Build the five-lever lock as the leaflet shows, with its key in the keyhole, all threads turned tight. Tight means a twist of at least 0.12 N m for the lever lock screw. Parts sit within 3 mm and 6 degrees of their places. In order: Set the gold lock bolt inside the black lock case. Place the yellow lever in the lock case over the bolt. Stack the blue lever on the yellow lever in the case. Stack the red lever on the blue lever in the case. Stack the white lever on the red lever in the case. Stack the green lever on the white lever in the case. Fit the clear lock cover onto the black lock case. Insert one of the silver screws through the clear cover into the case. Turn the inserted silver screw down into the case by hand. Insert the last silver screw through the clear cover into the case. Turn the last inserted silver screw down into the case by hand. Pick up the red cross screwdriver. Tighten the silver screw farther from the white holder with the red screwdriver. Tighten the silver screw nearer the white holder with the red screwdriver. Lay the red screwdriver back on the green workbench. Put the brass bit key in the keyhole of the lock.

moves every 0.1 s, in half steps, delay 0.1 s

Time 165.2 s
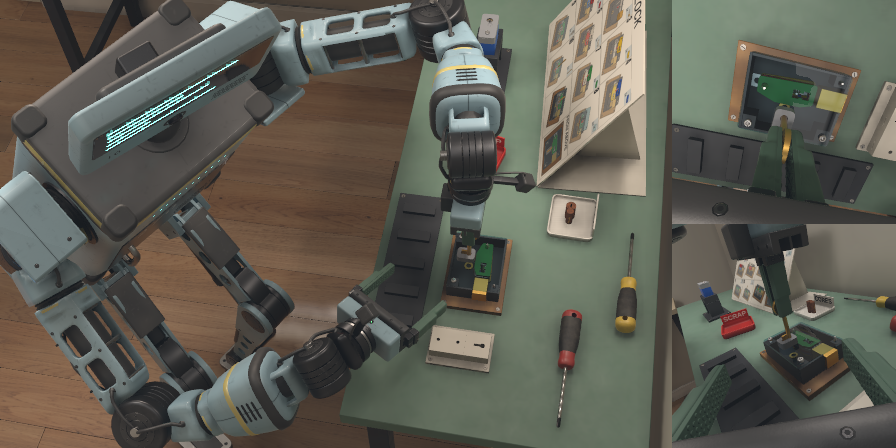C553 R507849485567514573573500432100e397868438 L529852504499600500477500403006e523802581

L500512500
L502510500
L500510500
L500510500
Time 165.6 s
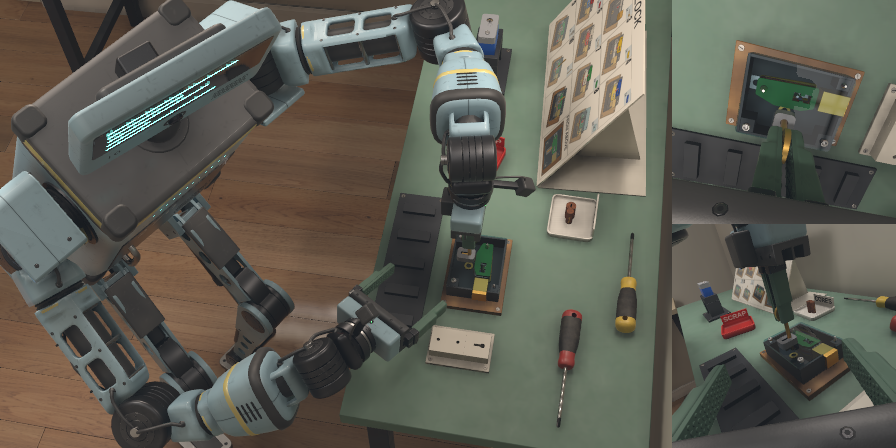C553 R507849485567514573573500432100e397868438 L529854504499600500477500403006e524804581

L500512500
L500512500
L500512500
L500508502
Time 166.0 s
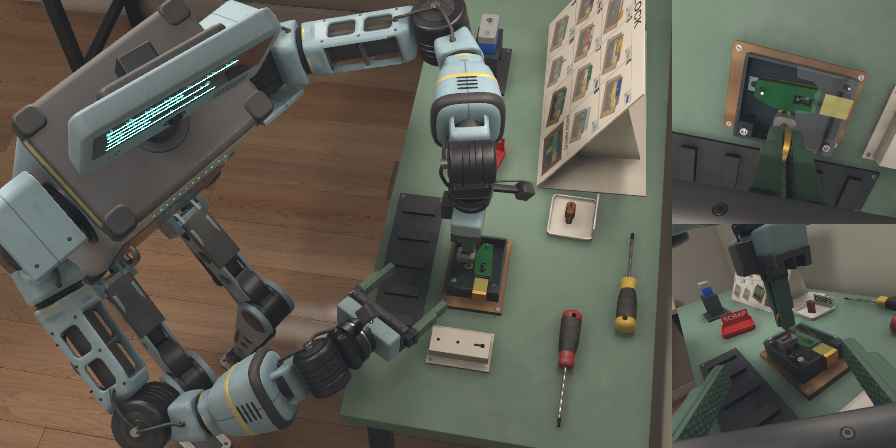C553 R507849485567514573573500432100e397868438 L529857504499600500477500403006e524805581

L500504502
hold
hold
R489490513 L500502500500498502520
R474480528
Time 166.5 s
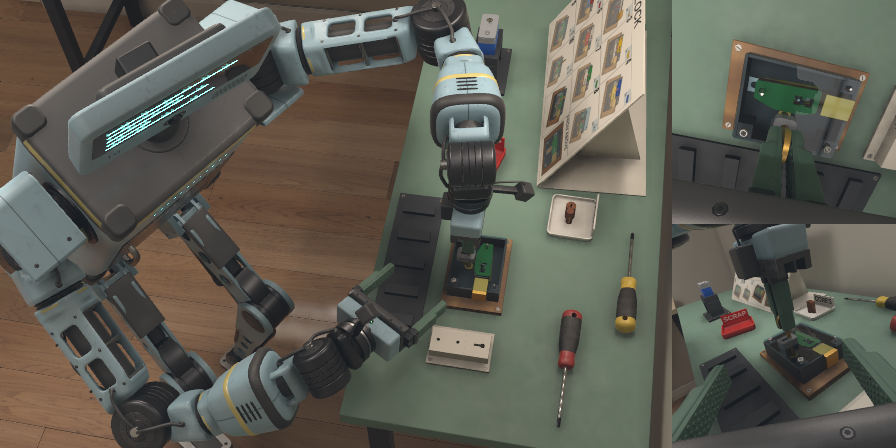C553 R507849485567514573573500432100e397868438 L529857504499600500477500403006e524805582

R453474545 L500502500500500500500
R440474556
R451480545 L500496500
R472490528 L500488500
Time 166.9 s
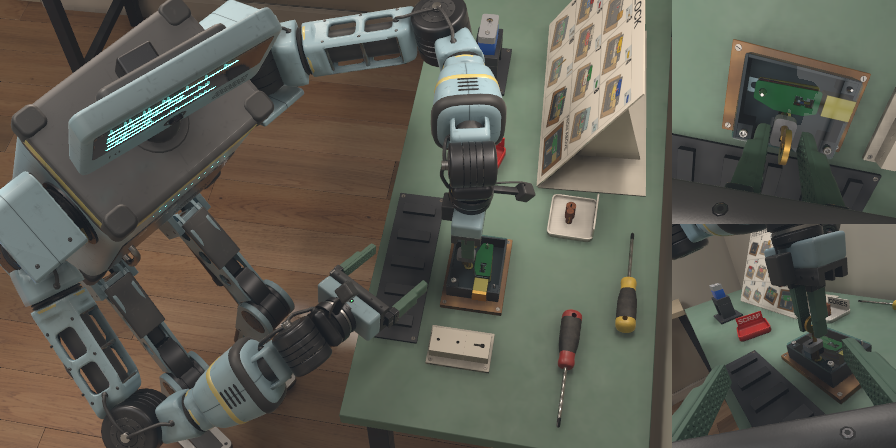C553 R498844493568514572573500432100e393869435 L529858504499600500478500402026e524805582

L502470500
R498500504 L496450504e494472502
L472434524
L445432550
